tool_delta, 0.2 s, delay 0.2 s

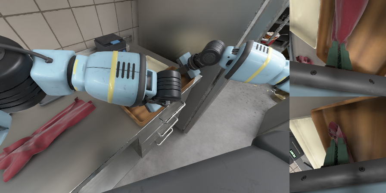R 162 352 474, -43 79 45, 54 62 -57, 3. L -28 355 292, -42 79 45, 54 61 -58, 3. Base. Head -14 49. Camera 400, 0 75 66, 100 0 0

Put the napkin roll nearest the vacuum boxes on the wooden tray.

R500517501508500500497 L500516502508500500497
